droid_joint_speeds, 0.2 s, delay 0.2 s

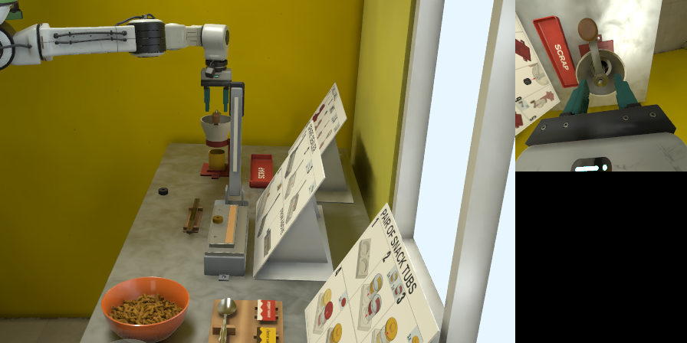R joints 24 91 -100 66 95 -81 -12, 996 22 221, 0 0 -100, -81 59 0, 47. Torso joints 468. Base. Camera -92 -1597 790, 57 73 -38, 79 -61 2

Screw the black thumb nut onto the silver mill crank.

[0.34, 0.13, 0.10, 0.86, -0.03, -0.01, 0.00, 0.50, 0.001, 0.000, 0.000, 0.00]
